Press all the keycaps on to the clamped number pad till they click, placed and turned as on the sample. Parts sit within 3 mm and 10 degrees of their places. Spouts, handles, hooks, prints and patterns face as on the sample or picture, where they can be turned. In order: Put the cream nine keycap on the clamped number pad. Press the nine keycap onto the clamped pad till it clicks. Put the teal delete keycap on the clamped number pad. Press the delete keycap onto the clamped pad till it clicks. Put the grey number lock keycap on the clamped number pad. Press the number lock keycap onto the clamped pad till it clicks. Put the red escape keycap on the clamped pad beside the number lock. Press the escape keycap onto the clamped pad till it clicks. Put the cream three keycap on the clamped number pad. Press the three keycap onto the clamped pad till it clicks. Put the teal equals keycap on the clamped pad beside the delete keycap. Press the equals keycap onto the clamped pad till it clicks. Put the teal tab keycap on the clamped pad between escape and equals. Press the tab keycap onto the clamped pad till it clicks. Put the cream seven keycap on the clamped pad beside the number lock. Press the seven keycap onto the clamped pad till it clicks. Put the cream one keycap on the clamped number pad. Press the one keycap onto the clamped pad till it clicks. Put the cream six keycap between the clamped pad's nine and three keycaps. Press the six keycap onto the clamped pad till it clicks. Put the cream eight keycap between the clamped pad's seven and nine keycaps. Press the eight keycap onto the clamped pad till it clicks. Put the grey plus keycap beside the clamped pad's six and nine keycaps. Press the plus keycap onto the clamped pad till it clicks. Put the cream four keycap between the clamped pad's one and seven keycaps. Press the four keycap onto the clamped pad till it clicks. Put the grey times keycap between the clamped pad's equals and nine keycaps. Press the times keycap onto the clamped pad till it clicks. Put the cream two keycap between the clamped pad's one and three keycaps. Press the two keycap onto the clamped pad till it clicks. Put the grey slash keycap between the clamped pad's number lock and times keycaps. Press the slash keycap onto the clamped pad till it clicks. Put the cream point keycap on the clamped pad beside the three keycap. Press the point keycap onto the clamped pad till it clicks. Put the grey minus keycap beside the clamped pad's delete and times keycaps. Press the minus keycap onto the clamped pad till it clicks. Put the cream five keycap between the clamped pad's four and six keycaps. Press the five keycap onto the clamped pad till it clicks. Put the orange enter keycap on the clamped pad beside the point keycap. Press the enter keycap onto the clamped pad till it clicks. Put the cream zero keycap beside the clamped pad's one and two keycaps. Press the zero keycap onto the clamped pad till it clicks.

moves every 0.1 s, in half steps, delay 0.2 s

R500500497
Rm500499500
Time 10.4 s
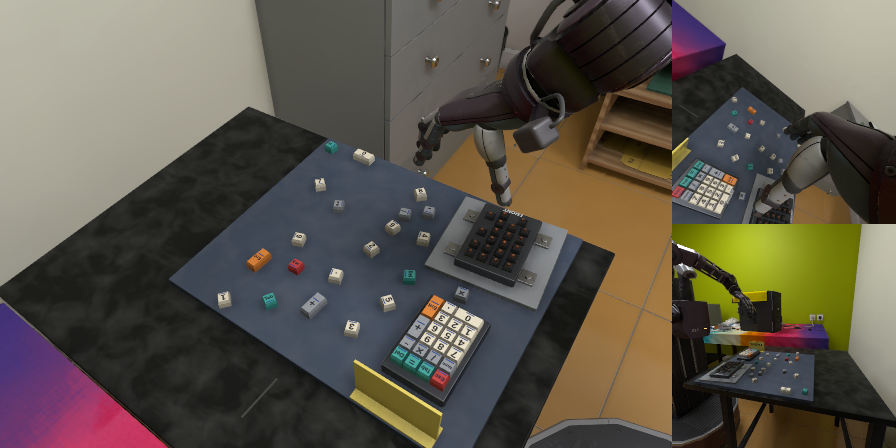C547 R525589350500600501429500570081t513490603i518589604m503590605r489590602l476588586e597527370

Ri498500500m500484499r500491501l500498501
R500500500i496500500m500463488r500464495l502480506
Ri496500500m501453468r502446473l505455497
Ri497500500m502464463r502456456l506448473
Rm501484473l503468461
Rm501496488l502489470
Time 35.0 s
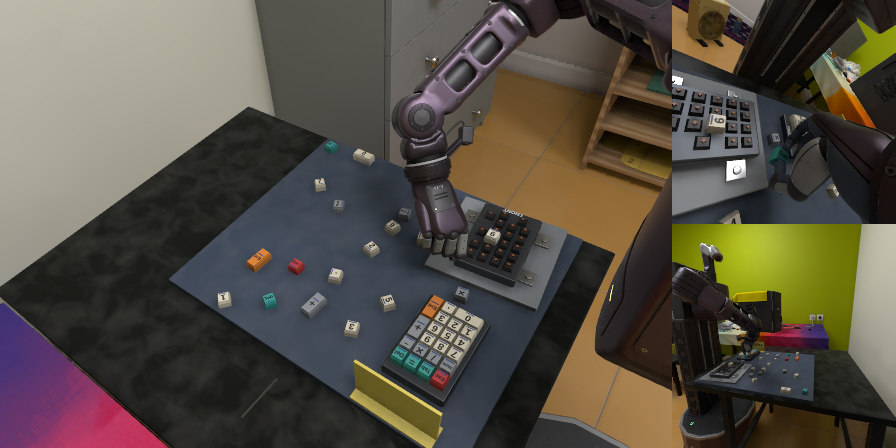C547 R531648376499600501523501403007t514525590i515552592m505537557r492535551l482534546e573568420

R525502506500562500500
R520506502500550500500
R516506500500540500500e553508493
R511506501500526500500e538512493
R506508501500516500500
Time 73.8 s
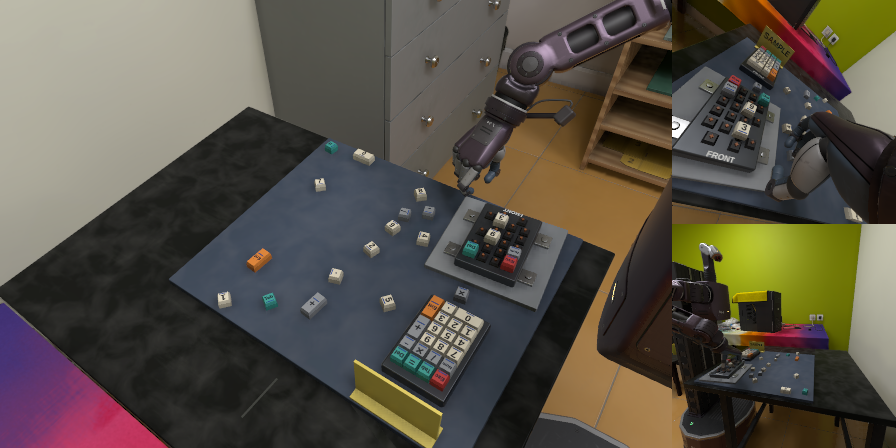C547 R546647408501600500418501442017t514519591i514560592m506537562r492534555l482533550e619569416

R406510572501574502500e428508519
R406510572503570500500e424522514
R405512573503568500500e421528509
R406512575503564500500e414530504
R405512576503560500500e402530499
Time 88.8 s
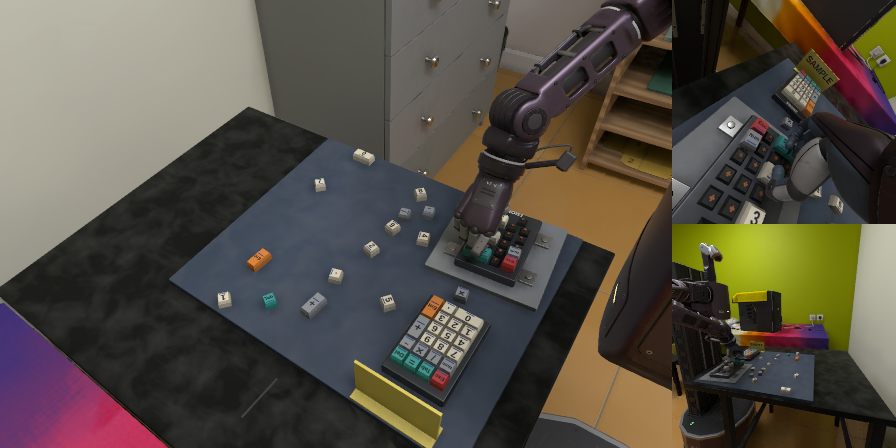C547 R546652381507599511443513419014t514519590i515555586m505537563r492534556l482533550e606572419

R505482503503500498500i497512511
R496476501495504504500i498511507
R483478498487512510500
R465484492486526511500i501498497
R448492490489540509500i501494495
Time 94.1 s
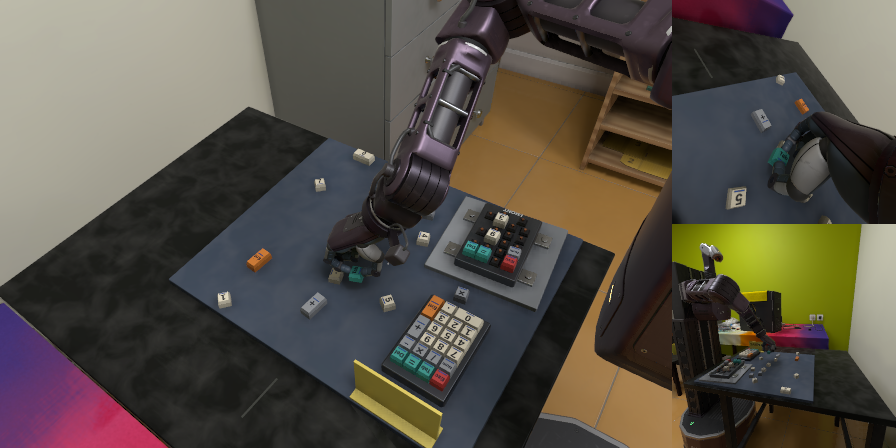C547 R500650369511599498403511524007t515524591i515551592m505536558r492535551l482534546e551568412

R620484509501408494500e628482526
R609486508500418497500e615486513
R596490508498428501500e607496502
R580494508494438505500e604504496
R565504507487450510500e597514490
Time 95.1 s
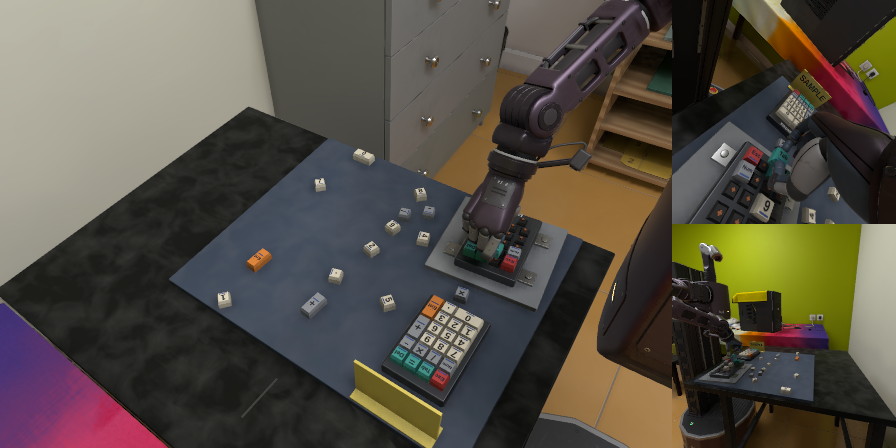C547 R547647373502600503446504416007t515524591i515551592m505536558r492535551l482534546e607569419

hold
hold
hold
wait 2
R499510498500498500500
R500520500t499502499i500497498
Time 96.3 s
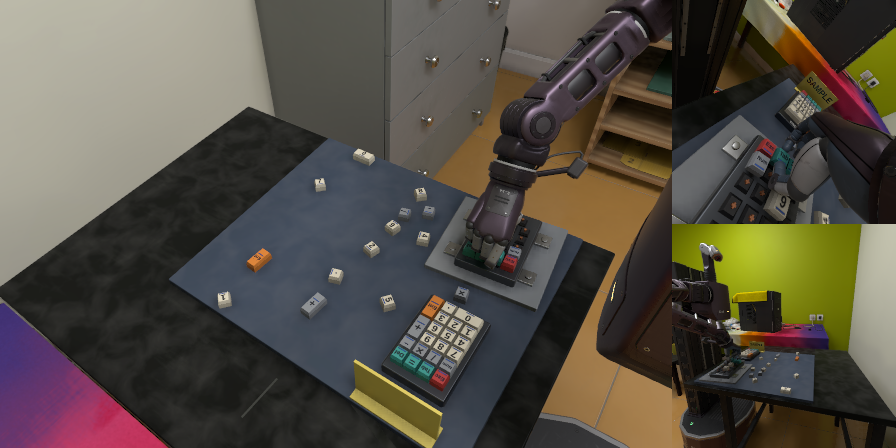C547 R548652374500600500449500414007t514524591i515551592m505536558r492535551l482534546e608572419

hold
R502500499t500501500i500499500
R502502499t499500500i500499500m500500499r500500499l500500499
Rt500498500i500502500
R499500498t500495500i500504499
R499492498t500493500i499509499m500500501r500500501l500500501e510504497
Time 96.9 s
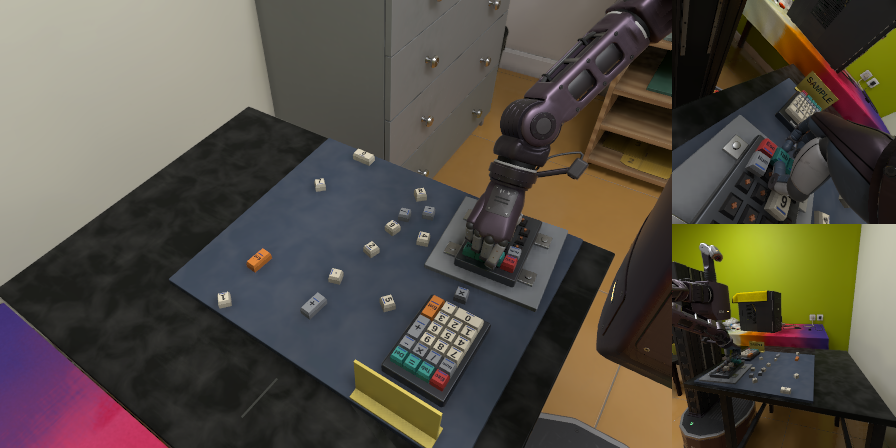C547 R549652374500600500449500414007t514524591i515551592m505536558r492535552l482534547e608572419

R499484498502500499500t500497500i499507500m500500503r500500502e516506495
R501482502505500496500m500500504r500499502e510498497
R502482506511500494500i500501500r500499502l500500501
R507488518518500491500r500500502l500500501
R510494525520500489500m500500501l501499502
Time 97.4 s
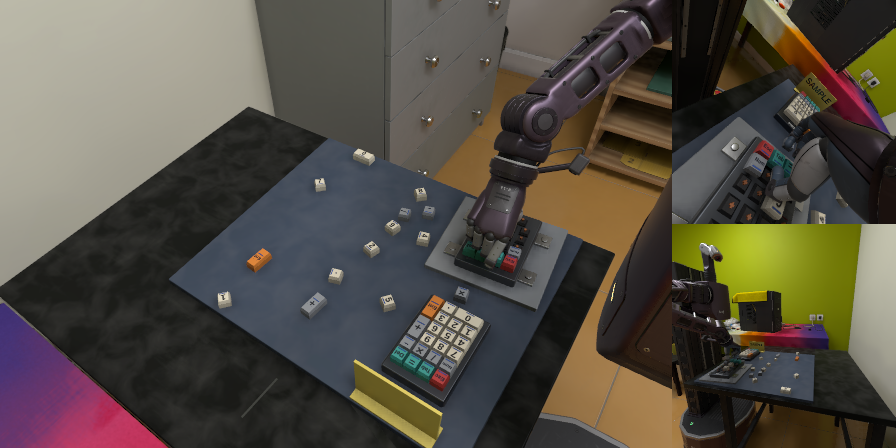C547 R549650374501600501449502414016t514519591i514560592m505536560r492534553l482534547e610572418

R508498519512500493500
Rl500500501
Rl500500501
hold
R499502498
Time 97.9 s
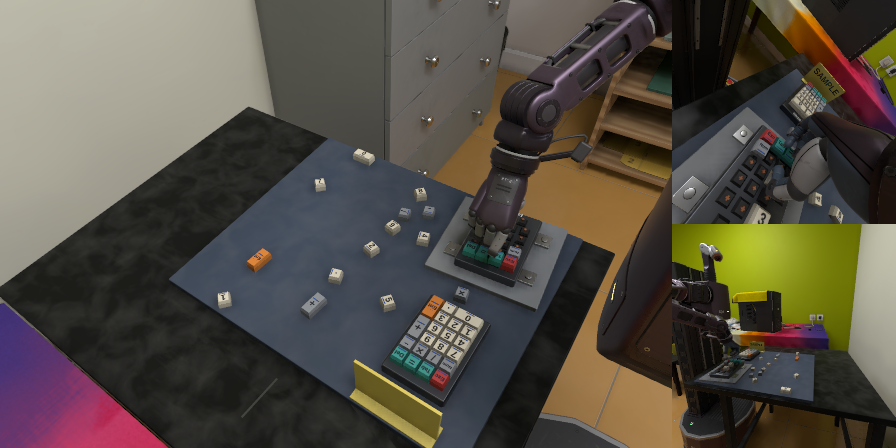C547 R551648379507599513450515415016t514519591i514560592m505536562r492534555l482533550e610571418

R500506500
R501510502
R501516502
R500520500
R502524499
R503530500
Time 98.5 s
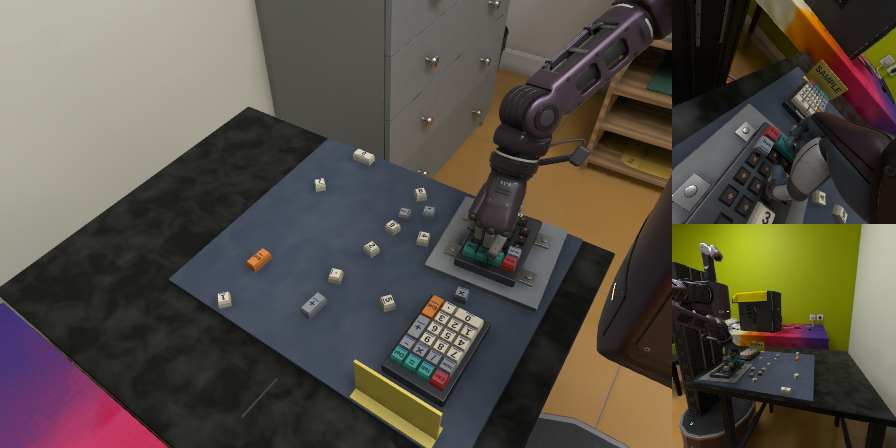C547 R551651379507599513450515415016t514519591i514559590m505536562r492534555l482533550e610571418

R504528502i499503504
hold
Ri498506508
Ri498507509
R507518505i498508510
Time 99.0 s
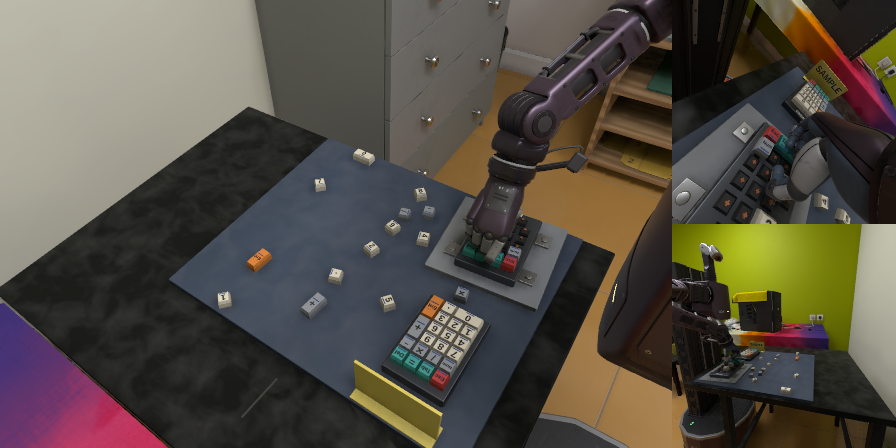C547 R550652378506599511450513415014t514519591i515555585m505536562r492534555l482533550e608572419

R507498505i497510511
R506480508503500498500i497511511
R497476510494502502500
R486478511488504507500
R469484522485510510500i501498497
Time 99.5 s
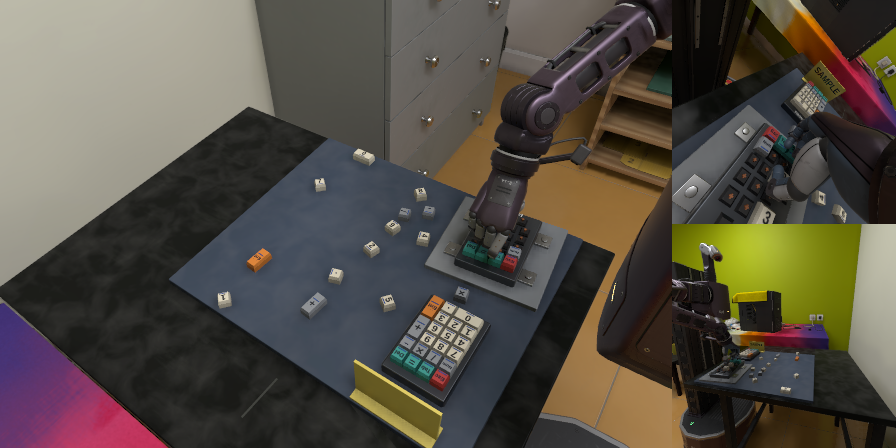C547 R551649380506599511449513415017t514519591i513563596m505536562r492534555l482533550e611571418

R451492534487518510500i502495495
R432502546494524505500i501495495
R417508556498530501500e443502515
R406512565500534500500e433502515
R398512571501536502500e428508512
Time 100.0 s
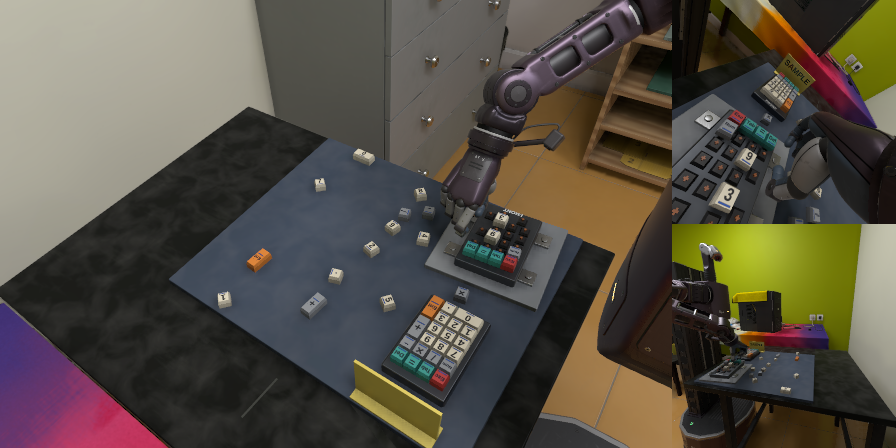C547 R539647388501600500437501422016t514519591i514560592m505536562r492534555l482533550e609571419

R397512569501536502500e427512507
R397514569501536502500e421510504
R396514572501538502500
R396514572503538500500
R404514566502534499500
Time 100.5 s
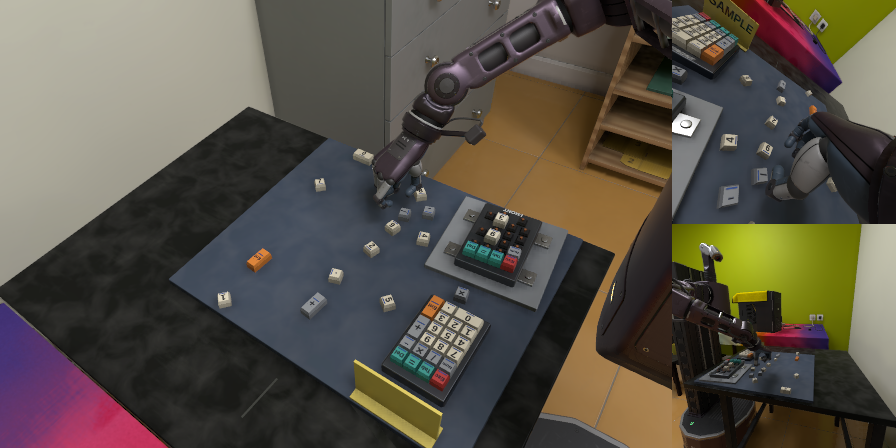C547 R512651407500600500416500446016t514519591i514560592m505536562r492534555l482533550e590573421

R410514561503532500500
R424514553501528502500
R435514544501524502500e437522479
R449518535503520500500e444520478
R460516527503516500500e453520479
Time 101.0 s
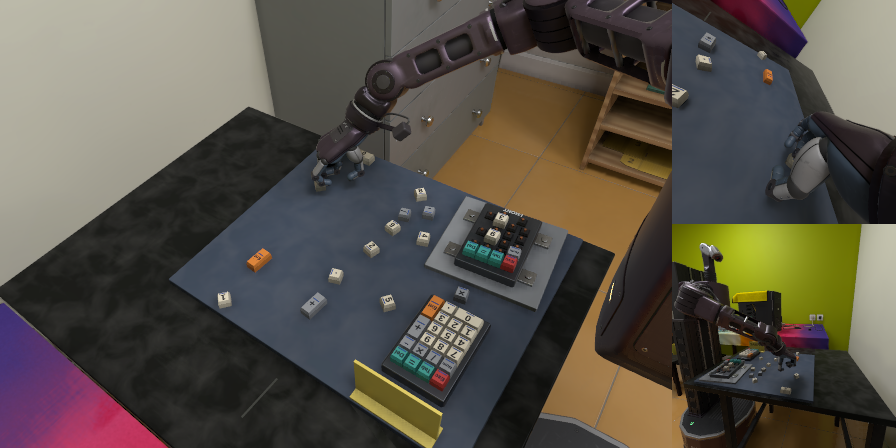C547 R489655423501600499404500473016t514519591i514560592m505536562r492534555l482533550e569579418

R474514518501510502500
R483512511501506502500
hold
hold
hold
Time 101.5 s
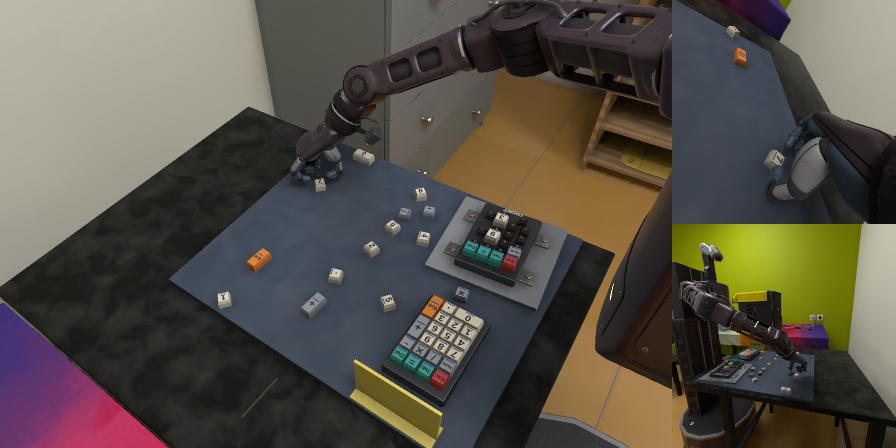C547 R480659429500600500401500483016t514519591i514560592m505536562r492534555l482533550e558585413

hold
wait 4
R502506499t500510500i501489500
R500512497
R500510497i501495500
Rt500499499i500499499
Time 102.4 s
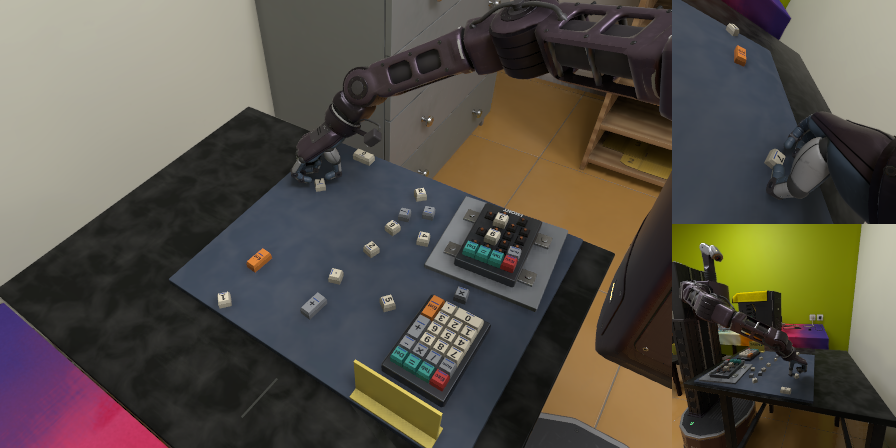C547 R481660429500600500401500483009t514524591i514555592m505536562r492534555l482533550e558585412

Rt500497498i500497498m500500498r500500499l500500499
Rr500500498l500500498
Rt500499499i500496499m500500497
Rr500500498l500500498
Ri500498500m500500498r500500498l500500498
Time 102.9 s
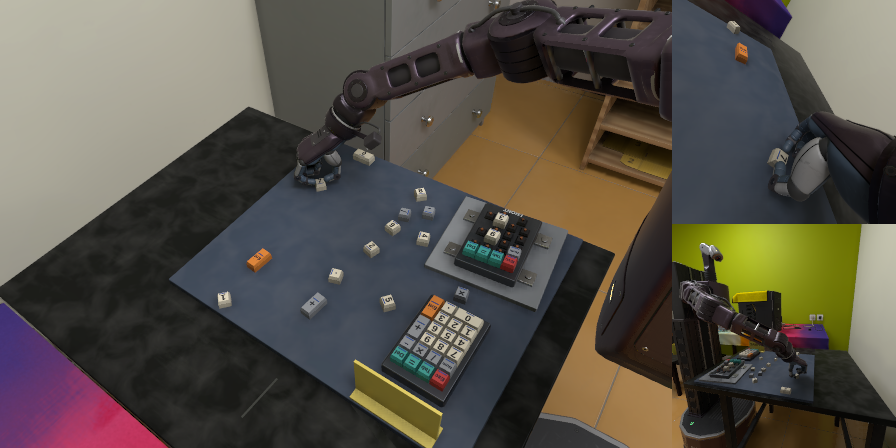C547 R481661429500600500401500483007t514524590i515550591m505536560r492534554l482533549e557586412

Rt500502500
Ri501497499m500501499
hold
R502498496502498499500
R505490493502494499500
R513482490500488500500
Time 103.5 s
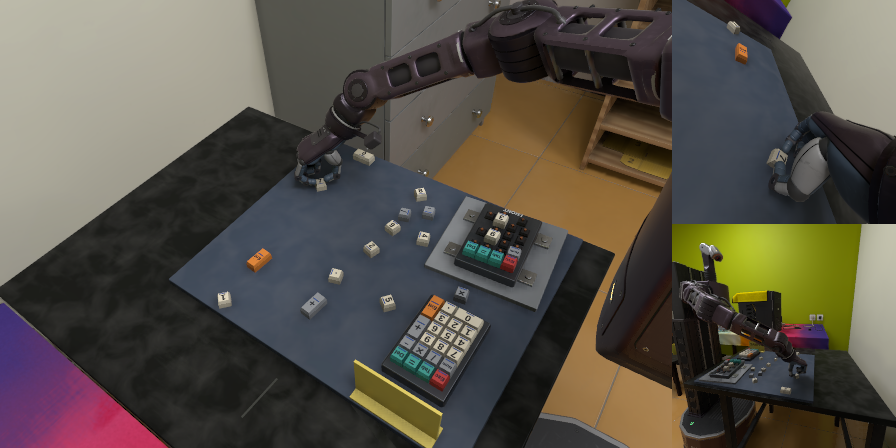C547 R481660429500600500401500483007t514524591i516550592m505537558r492534551l482533547e557586412

R526476482500476500500
R542476472500464500500
R560480460500446500500
R575482450500432500500e555492518
R591482441499420498500e552488517
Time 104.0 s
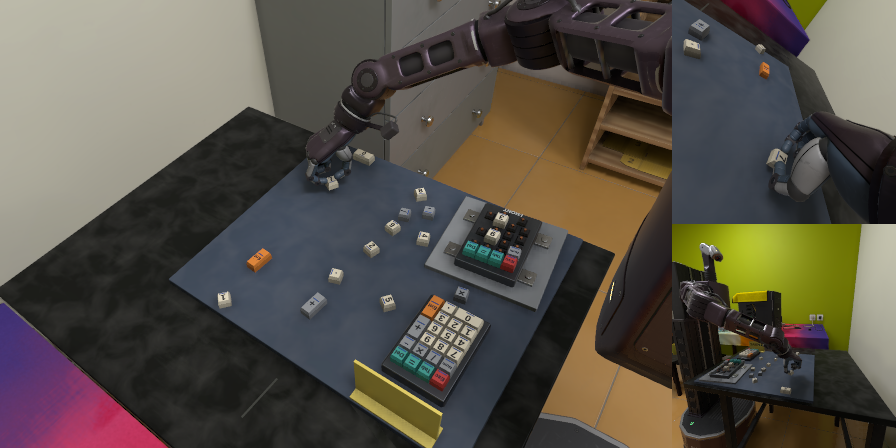C547 R487656424500600501407501462007t514524591i516550592m505537558r492534551l482533547e563584415

R600480433499412498500e552488515
R602478432499410498500e546484512
R602478432499408498500
R602480432499408498500
R603480433499406498500
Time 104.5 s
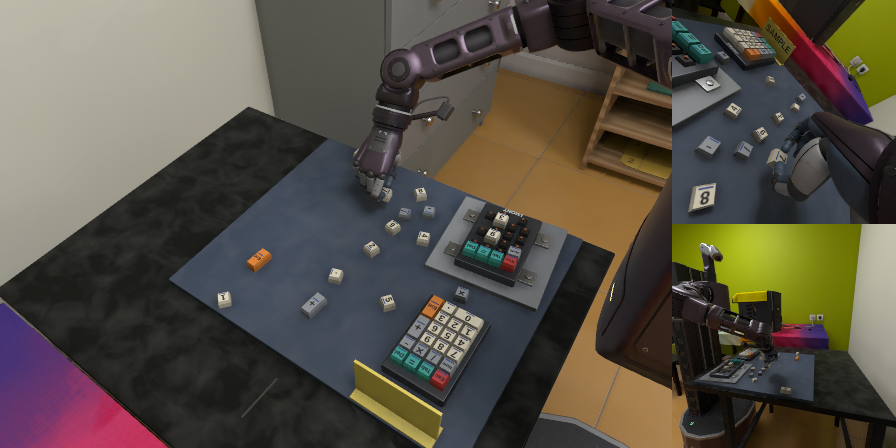C547 R512651409500600502458501409007t514524591i516550592m505537558r492534551l482533547e577580419

R605480432499406498500e521470507
R602480432499408498500e508456507
R595484437499414498500e499452506
R589490442499422498500e492458503
R575496450500432497500e488472502
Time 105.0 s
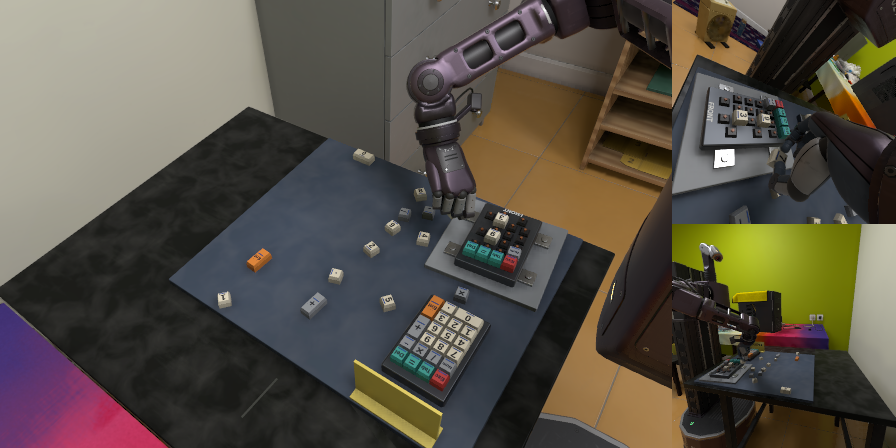C547 R538646392499600501539501408007t514524591i516550592m505537558r492534551l482533547e585574421

R566498458500440497500e493488501
R552504466500454497500e492500499
R540508473499464498500e492504499
R526510482499476498500
R516510488499486498500
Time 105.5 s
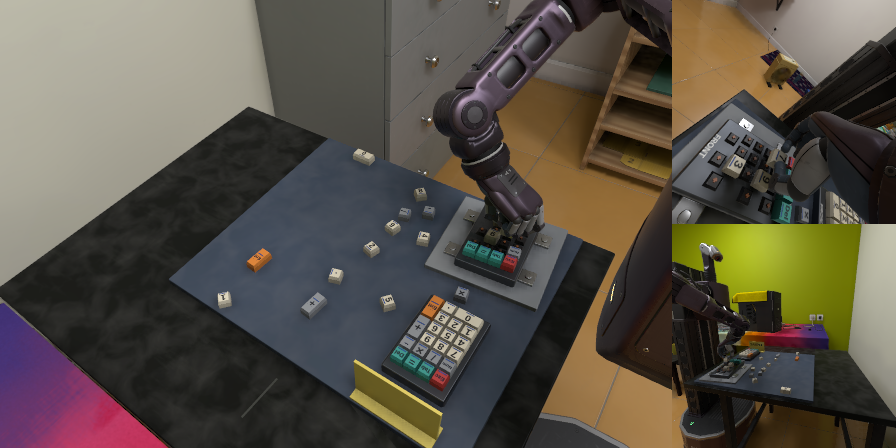C547 R556646381499600501580501441007t514524591i516550592m505537558r492534551l482533547e583568422

hold
hold
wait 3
R499500498
hold
hold
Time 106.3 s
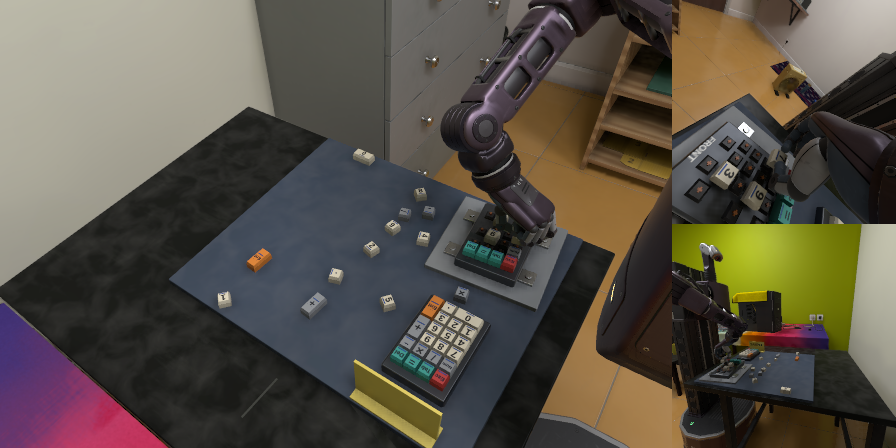C547 R558648379500600500585500448007t514524591i516550592m505537558r492534551l482533547e582569421

Rt501501499i500497499
hold
hold
hold
hold
hold
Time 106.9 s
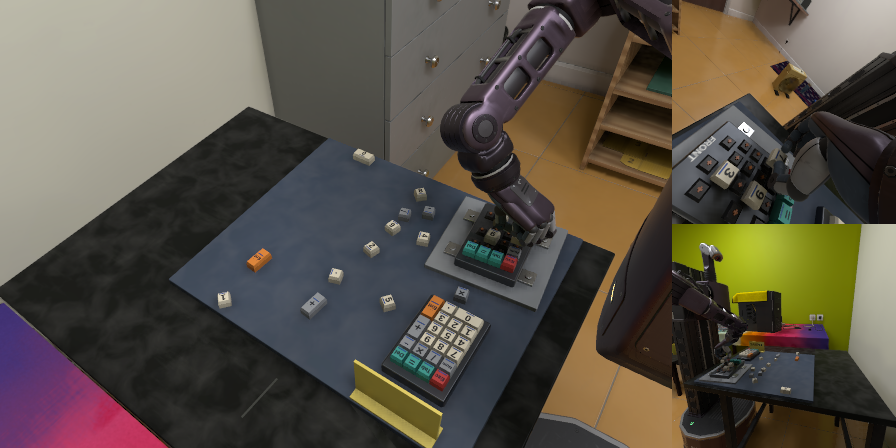C547 R558648379500600500585500448007t515524591i515550592m505537558r492534551l482533547e582569421

R500510497500502500500
R502520496500506500500
R500520497i500498499
R499514498t499501499
R499506498
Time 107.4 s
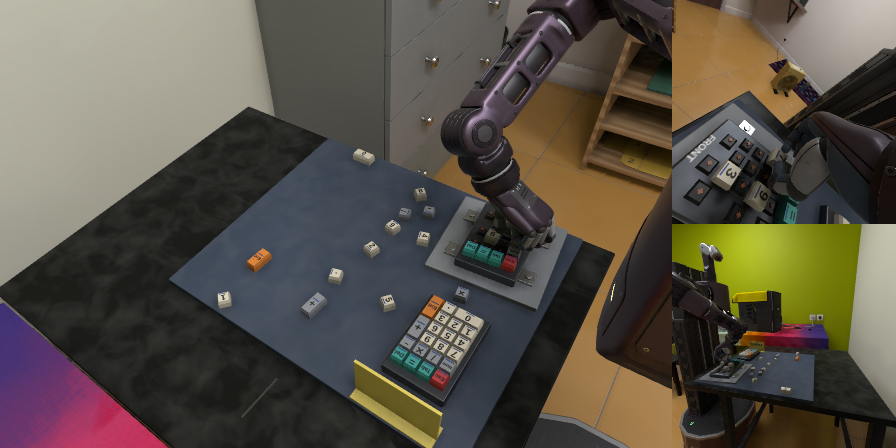C547 R559650379500600500584500446007t515524591i515550592m505537558r492534551l482533547e581570421

R500502497
Rm500500501
Rl500500501
hold
Ri500499500m500500499l501500500
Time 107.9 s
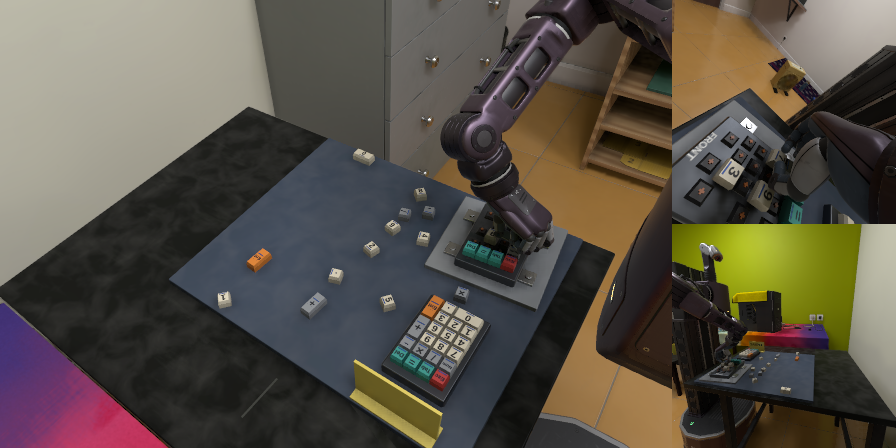C547 R559652379500600500584500446006t514525590i515550592m506537558r492534551l482533547e581571421

R500502500t500499500i500501500m500500499l500500499
Rt500496501i500504500
R500500497t499494501i499506500
R500492497t500495500i499509500m500500502r500500502l500500501
R499486498501500502500t500498500m500500503
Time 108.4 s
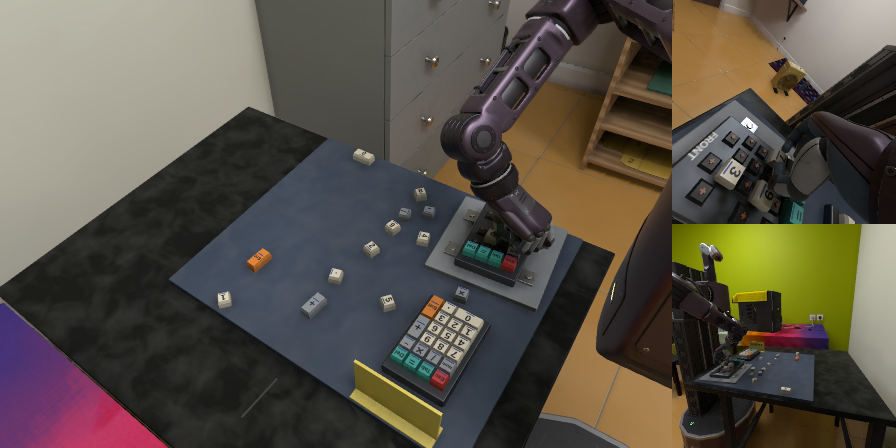C547 R559652379500600500584500446010t514522591i515552592m506537558r492534551l482533546e581571421

R496484501505500506500m500500504l500500502
R491486502509502511500r500500502l501500503
R479490509511502514500
R471494515511500517500l500500501
R477498510r500500501
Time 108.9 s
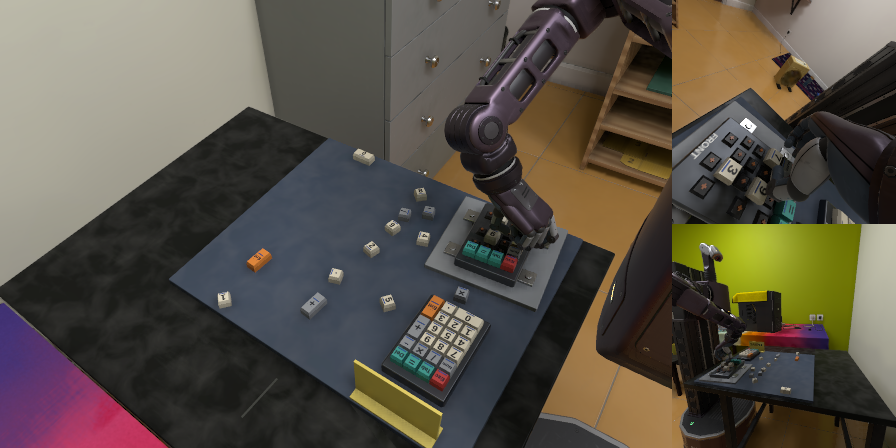C547 R557649380494600504583507445017t514519591i514560592m506537562r492534554l482533549e583570421

hold
R497500500501500502500
hold
hold
R499504498
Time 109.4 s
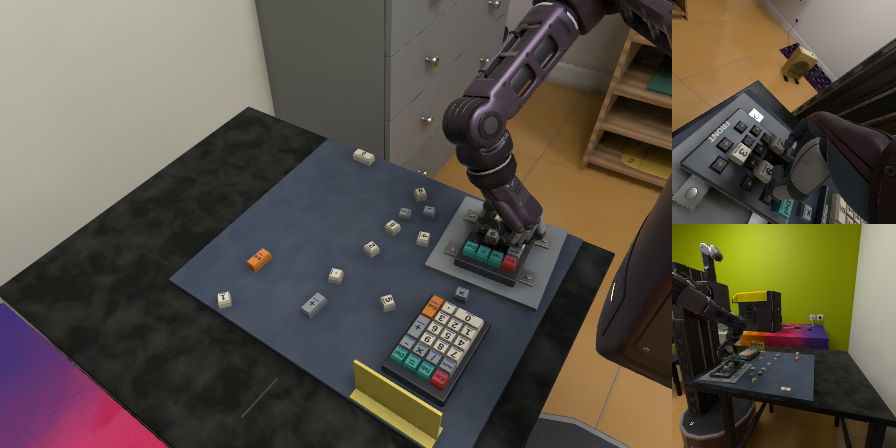C547 R553649382487599508583515446017t514519591i514560592m506537562r492534555l482533550e583569422

R496510501
R497516500
R499522498
R500526500
R498532501
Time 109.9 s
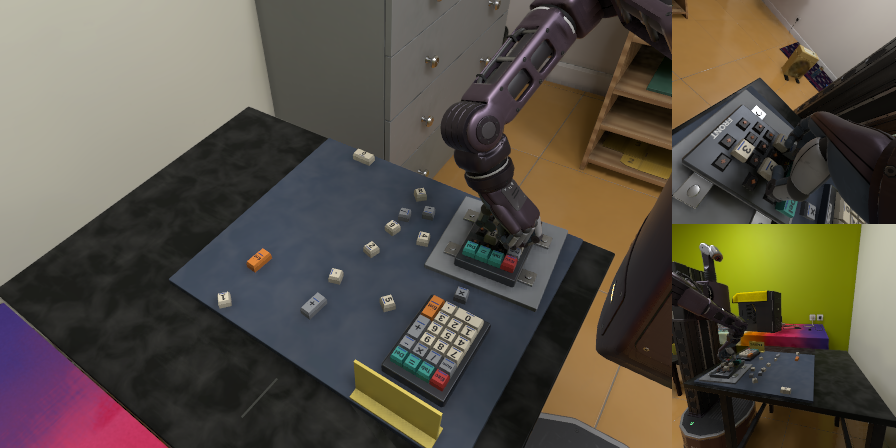C547 R553651382487599508583515446016t514519591i514559591m506537562r492534555l482533550e582570421

R498528501e488510497
R498524504i498506507
Ri498507508
Rt500501500i498508509
R498518504i497509509
